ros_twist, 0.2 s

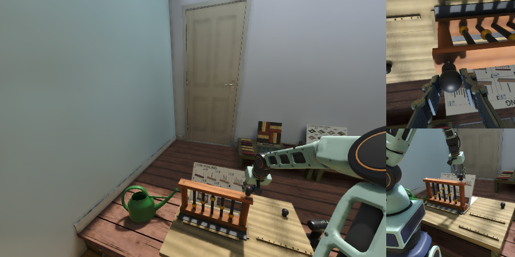R 521 -242 514, 38 -9 -92, 22 97 0, 37. Base. Camera 13 124 1066, 93 -11 -34, -12 -99 0

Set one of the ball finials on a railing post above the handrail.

twist: {linear: {x: -0.001, y: -0.002, z: -0.031}, angular: {x: 0.00, y: 0.00, z: 0.00}}
gripper: {position: 0.000}
cmd_vel: {linear: {x: 0.000, y: 0.000}, angular: {z: 0.00}}
